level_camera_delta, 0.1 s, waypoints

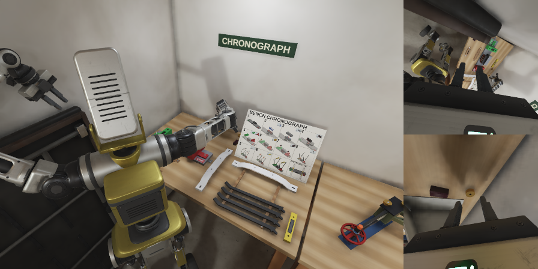R 225 817 1123, 50 87 -2, 6 -1 100, 42. L -557 383 706, 28 91 30, 32 -38 87, 26. Base. Camera 886, -1 61 79, 100 1 0

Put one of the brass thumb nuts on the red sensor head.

R516529498501502501500 L500500500500500501500 B500500501
